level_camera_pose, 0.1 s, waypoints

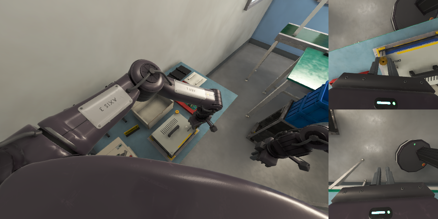R 435 610 112, -1 100 0, -63 -1 -77, 12. L 188 661 291, 0 100 0, -92 0 -39, 23. Base. Head 10 58. Camera 742, 0 85 53, 100 0 0
R609653278499600500437499423012 L547665323500600500408500461023 B500500500 E500500

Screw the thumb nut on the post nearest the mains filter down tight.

R609653278499600500437500423012 L547665323500600500404500471033 E496499
